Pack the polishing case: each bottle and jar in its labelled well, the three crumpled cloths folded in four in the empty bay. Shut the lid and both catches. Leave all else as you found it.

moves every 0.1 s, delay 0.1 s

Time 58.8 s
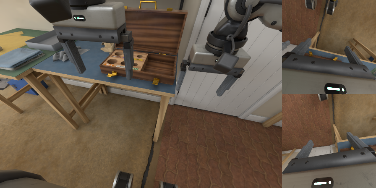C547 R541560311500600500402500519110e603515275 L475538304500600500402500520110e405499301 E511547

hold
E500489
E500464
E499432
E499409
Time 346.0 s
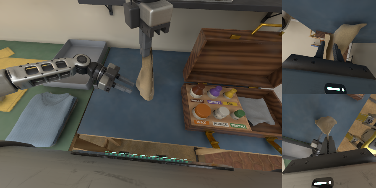C558 R499552318500600500547500412002e556470281 L488599319587544478524499597027e389554285 E505558

L509507496e506500507
L509505497
L509505497
L508505497
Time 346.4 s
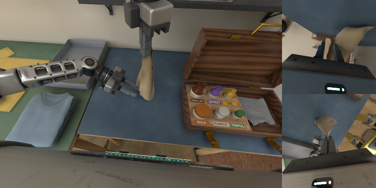C558 R499551318500600500547500412002e556470281 L493602318585547476527500596027e392555288 E505558

L508505498
L508504498
L508504498
L508505497
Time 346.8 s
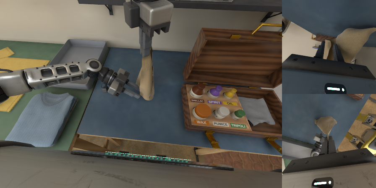C558 R499551318500600500547500412002e556470281 L497604317585547476527500596027e394556289 E505558

L508505497
L507504498
L505502499
L503501499
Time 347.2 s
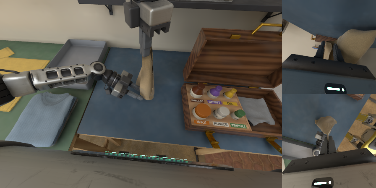C558 R499551318500600500547500412002e556470281 L500606315585547476527500596027e397558290 E505558

L502501500
hold
hold
hold
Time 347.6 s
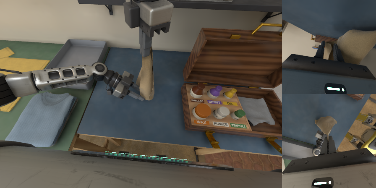C558 R499551318500600500547500412002e556470281 L501606315585547476527500596027e397559290 E505558

L499500500500501500473
hold
hold
hold
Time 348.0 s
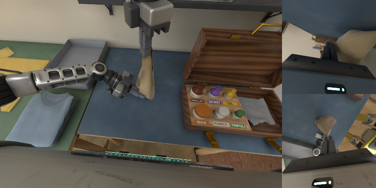C558 R499551318500600500547500412002e556470281 L501606315585547475528500596002e397559290 E505558

hold
hold
hold
hold
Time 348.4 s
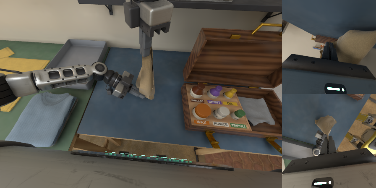C558 R499551318500600500547500412002e556470281 L501606315585547475528500596002e397559290 E505558

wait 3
R501500501500501500500 L498498501501499501500
R502500502499502501500 L494495502501499502500
R503499503499504503500 L489492503501498503500
R504499504499505505500 L486489504501498504500
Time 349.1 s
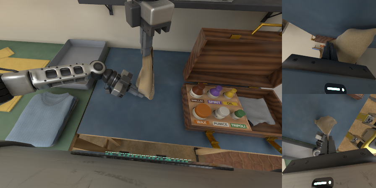C558 R500551319498600499546500411002e556470282 L499605316584549477527500596002e396557290 E505558

R504499504498506506500 L482486506501497506500e487479499
R505499505497507506500 L479484506501497507500
R506499506498507506500 L479483507501497506500
R505499506498507506500 L479484507501497506500
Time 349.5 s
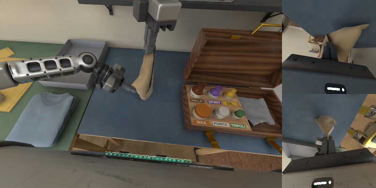C558 R502551321489599496537500407002e562471282 L491598318581556482522500598002e390549289 E505558

R505499505498507506500 L479483507502496507500
R505499505498507506500 L480482507502496508500
R505498505498507507500 L481481507501497508500
R504499505498508508500 L483480507501498509500
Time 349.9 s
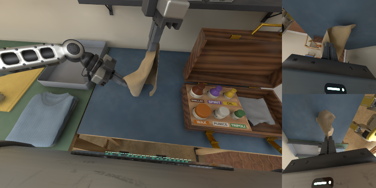C558 R504550323480598495527501404002e568473283 L482591321575565488517500599002e385541286 E505558

R504499505499508508500 L484480508501498510500
R504499505499508508500 L484479508501498510500
R504498505499508508500 L484479508502498510500e497481500
R504499505499508508500 L484479508502498510500
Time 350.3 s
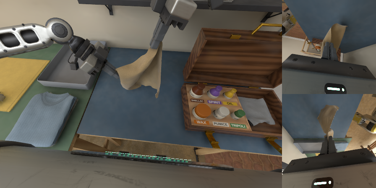C558 R506550325467594496515501401002e575475282 L474582325565576491513500599002e383534285 E505558

R504499505499508508500 L485478508501498510500
R504498505499508508500 L485478509501498510500
R504498504499507508500 L486477508501499510500
R503499504499506508500 L488477507501499510500
